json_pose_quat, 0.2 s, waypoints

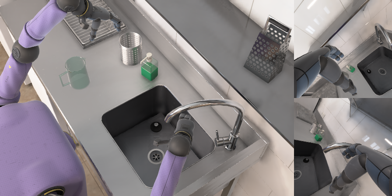R 587 -263 1214, 20 16 -97, 74 62 26, 83, tips 17 -11 104, 26 92 107, 7 92 107. L 497 101 1474, 0 0 -100, -100 0 0, 83, tips 17 11 104, 26 -92 107, 7 -92 107. Camera 124 -771 2372, 31 50 -81, 84 -55 -2
{"right": {"position": [0.587, -0.263, 1.214], "rotation": [0.056, 0.421, 0.898, 0.116], "gripper": 0.083, "thumb": [0.017, -0.011, 0.104], "index": [0.026, 0.092, 0.107], "middle": [0.007, 0.092, 0.107]}, "left": {"position": [0.497, 0.101, 1.474], "rotation": [0.000, 0.707, -0.707, -0.002], "gripper": 0.083, "thumb": [0.017, 0.011, 0.104], "index": [0.026, -0.092, 0.107], "middle": [0.007, -0.092, 0.107]}}

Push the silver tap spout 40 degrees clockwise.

{"right": {"position": [0.588, -0.262, 1.210], "rotation": [0.055, 0.422, 0.898, 0.116]}, "left": {"position": [0.498, 0.101, 1.474], "rotation": [0.000, 0.707, -0.707, -0.001]}}
